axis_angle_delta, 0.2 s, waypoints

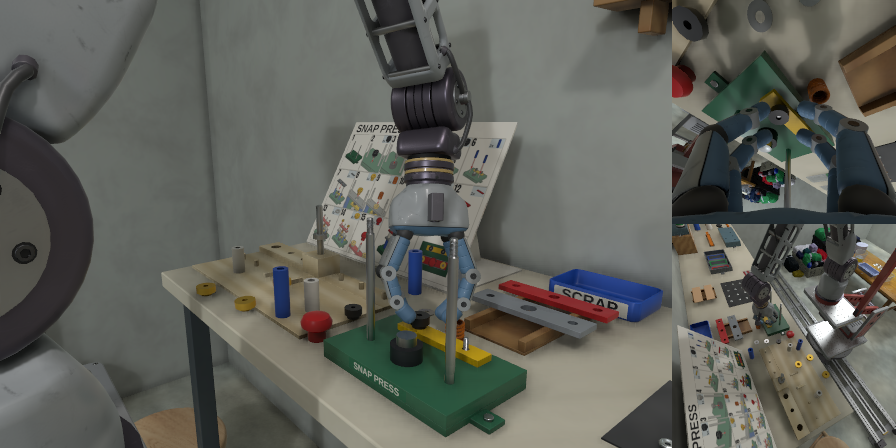R 724 54 874, -21 -19 -96, 81 -59 -6, 30, tips 18 -23 147, 18 23 147, -18 23 147, -18 -23 146. Camera 325 -316 1104, 57 79 -22, 81 -59 -2

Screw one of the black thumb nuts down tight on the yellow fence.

position: 0.3 -0.1 0.0; rotation: 0.06 -0.02 1.00 30.5; gripper: 3.0; index: 0.0 0.0 0.0; middle: 0.0 0.0 0.0; ring: 0.0 0.1 0.0
